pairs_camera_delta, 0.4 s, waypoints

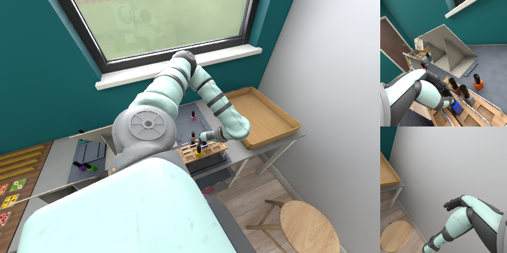R 512 69 57, 6 64 76, 86 -42 29, 81, tips 13 -10 103, 18 89 104, 3 90 105. L 70 68 612, -1 38 93, 100 -6 4, 12, tips 14 -26 105, 19 -50 106, 3 -50 106. Base. Head 60 48. Camera 674, -6 -64 -76

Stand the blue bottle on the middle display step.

R: position x=+1 y=+0 z=+0 rotation rx=-0.1 ry=-0.1 rz=+0.1 | L: position x=+1 y=+3 z=+3 rotation rx=+0.0 ry=+0.1 rz=+0.0 grip=-12 thumb thumb_x=+0 thumb_y=-15 thumb_z=-5 index index_x=-1 index_y=+6 index_z=-2 middle middle_x=+1 middle_y=+6 middle_z=-2 | base forward=+1 left=+0 turn_left=+0.0 | head pan=-0.1 tilt=-0.1
